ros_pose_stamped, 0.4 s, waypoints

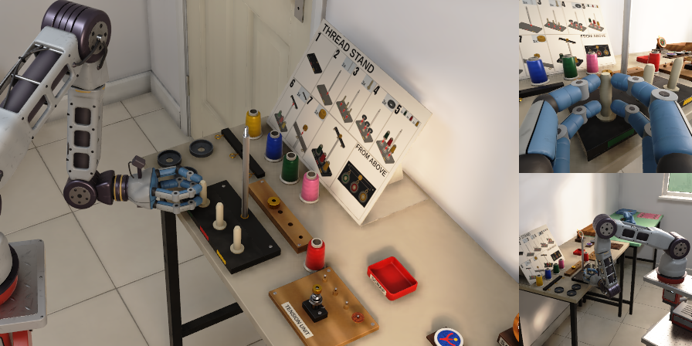R 509 -458 58, -21 -98 1, -98 21 1, 11, tips 18 -13 145, 18 14 146, -18 14 146, -18 -14 146. Camera -892 -281 1363, 73 -17 -66, -20 -98 3
pose: {position: {x: 0.5086, y: -0.4580, z: 0.0578}, orientation: {x: 0.447, y: -0.545, z: 0.442, w: 0.555}}
gripper: {position: 0.0112}
thumb: {thumb_x: 0.0183, thumb_y: -0.0130, thumb_z: 0.1452}
index: {index_x: 0.0184, index_y: 0.0142, index_z: 0.1460}
middle: {middle_x: -0.0184, middle_y: 0.0137, middle_z: 0.1460}
ring: {ring_x: -0.0184, ring_y: -0.0136, ring_z: 0.1455}

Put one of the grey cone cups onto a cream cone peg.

pose: {position: {x: 0.5316, y: -0.4292, z: 0.0723}, orientation: {x: 0.440, y: -0.659, z: 0.424, w: 0.439}}
gripper: {position: 0.0379}
thumb: {thumb_x: 0.0184, thumb_y: -0.0286, thumb_z: 0.1464}
index: {index_x: 0.0184, index_y: 0.0284, index_z: 0.1462}
middle: {middle_x: -0.0184, middle_y: 0.0289, middle_z: 0.1462}
ring: {ring_x: -0.0184, ring_y: -0.0287, ring_z: 0.1462}
